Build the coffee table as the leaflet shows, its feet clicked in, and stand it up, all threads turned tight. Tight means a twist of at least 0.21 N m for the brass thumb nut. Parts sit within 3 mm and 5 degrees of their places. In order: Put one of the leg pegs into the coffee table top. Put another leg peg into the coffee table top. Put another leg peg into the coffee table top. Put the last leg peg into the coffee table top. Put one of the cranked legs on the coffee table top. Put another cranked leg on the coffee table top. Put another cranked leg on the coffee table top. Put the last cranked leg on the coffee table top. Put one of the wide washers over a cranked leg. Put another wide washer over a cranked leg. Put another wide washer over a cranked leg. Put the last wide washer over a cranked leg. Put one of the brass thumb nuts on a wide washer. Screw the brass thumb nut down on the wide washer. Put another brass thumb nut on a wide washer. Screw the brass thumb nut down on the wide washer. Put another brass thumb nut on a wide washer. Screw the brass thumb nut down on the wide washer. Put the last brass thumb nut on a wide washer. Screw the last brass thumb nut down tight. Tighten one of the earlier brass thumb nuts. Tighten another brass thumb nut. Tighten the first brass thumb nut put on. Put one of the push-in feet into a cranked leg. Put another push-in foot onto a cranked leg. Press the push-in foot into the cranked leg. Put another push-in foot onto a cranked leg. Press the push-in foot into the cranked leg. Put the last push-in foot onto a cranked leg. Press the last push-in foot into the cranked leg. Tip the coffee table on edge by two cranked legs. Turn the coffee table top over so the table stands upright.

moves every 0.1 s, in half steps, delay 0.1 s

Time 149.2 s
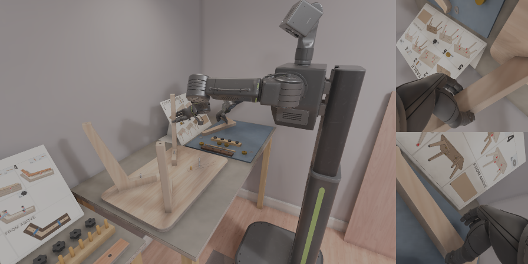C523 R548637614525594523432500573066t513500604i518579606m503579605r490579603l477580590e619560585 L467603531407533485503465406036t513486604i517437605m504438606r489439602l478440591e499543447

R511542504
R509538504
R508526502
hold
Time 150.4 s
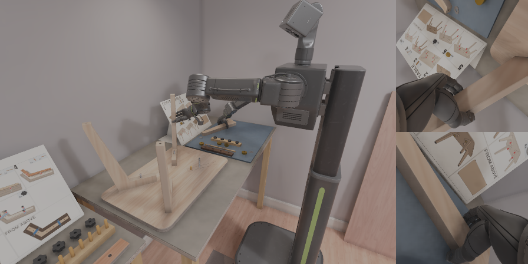C523 R550646617525594523432500573059t513504604i517577605m503575605r490576602l477571592e618564584 L467603530407533485503465406036t513486604i517437605m504438606r490439602l477440591e499543447

Rt500505500i500495500m500495500r500496500l500495500
Rt500505500i500495500m500495500r500496500l500495500
Rt499500500i500494500m500495500r500495500l500495500
Rt500499500m500495500r500495500l500495500
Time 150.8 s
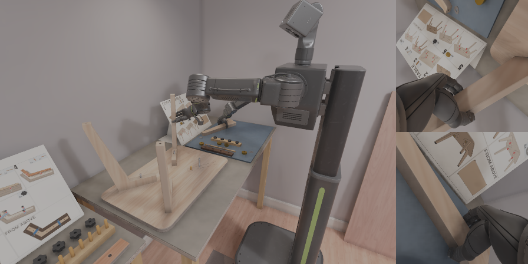C523 R550646617525594523432500573050t513508604i517573605m503570606r490571602l477565592e618564584 L467603530407533485503465406036t513486604i517437605m504438606r489439602l478440592e499543447

Rm500495500r500495500l500495500
Ri501495500m500500499r500495500l500495500
Rr500495500l500495500
Rt500501500i501495500r500499500l500495500
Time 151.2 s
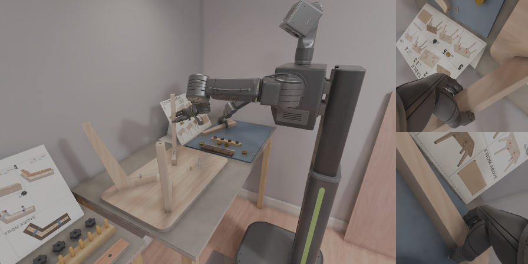C523 R550646617525594523432500573048t513507604i517569605m503566606r490566603l476558592e618564584 L467604530407533485503465406036t513486604i517437605m504438606r489439602l478440592e499543447

Ri500495500l501495500
Ri500495500l501495500
Ri500495500l500495500
Rl500495500
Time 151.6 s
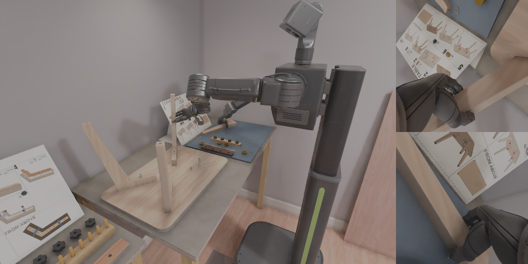C523 R550646617525594523432500573048t513506604i517566605m503567605r490566603l477552592e618564584 L467603530407533485503465406036t513486604i517437605m504438606r489439602l478440592e499543447

Rt500506500i500498500m500499500l499504501
Rt501518498i500492499m500496500r500497499l500514500
Rt502529495i500486498m500493499r500496499
Rt502531493i500483496m500493498r500495499
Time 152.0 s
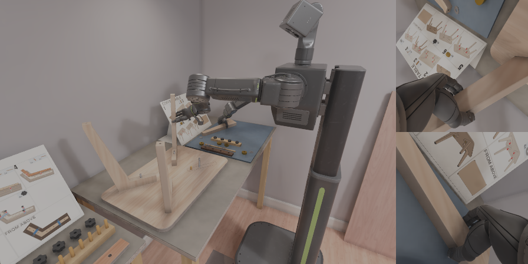C523 R550646617525594523432500573044t513509604i517566605m503566605r490566602l476558592e618564584 L467603530407533485503465406036t513486604i517437605m504438606r489439602l478440592e499543447

Rt502531492i500481496m500490498
Ri500480496r500494499l500499500
hold
hold
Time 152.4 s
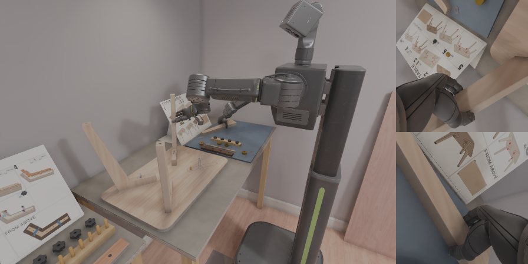C523 R550646617525594523432500573043t513510604i517566605m503566605r489566602l477562592e618564584 L467603530407533485503465406036t513486604i517437605m504438606r489439602l478440592e499543447

hold
hold
Lt496477494i500512498m500507498r500503500l500501500
Lt498492499i500504500m500503500r500501500l500501500
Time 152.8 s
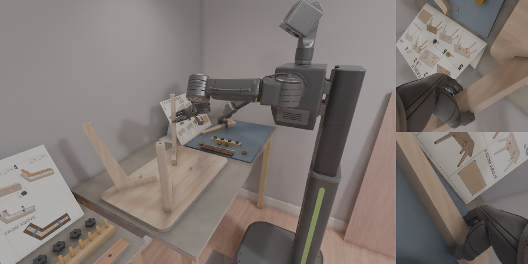C523 R550646617525594523432500573043t514511604i517566605m503566605r489566602l476561592e618564584 L467603530407533485503465406036t513486604i517437605m504438606r489439602l478440592e499543447

Rt500530493 Lt500501500i500499500m500499500r500499500l500499500
Lt500501500i500499500m500499500r500499500l500498500
Lt500501500i500498500m500498500r500498500l500498500
Lt500502500i500498500m500498500r500497500l500497500
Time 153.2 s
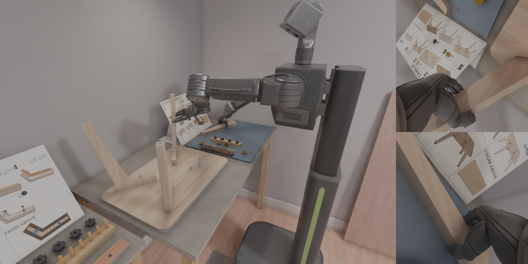C523 R550646617525594523432500573043t513510604i517566605m503566605r489566602l476561592e618564584 L467603530407532485503465406041t514489604i517434606m504436606r489437602l478439592e499543447

Lt500506500i500495500m500495500r500494500l500493500
Lt499509500i500490500m500490500r500489500l500488500
Lt499511500i500488500m500488500r500487500l500487499
Lt499507500i500492500r500490500
Lm499495499
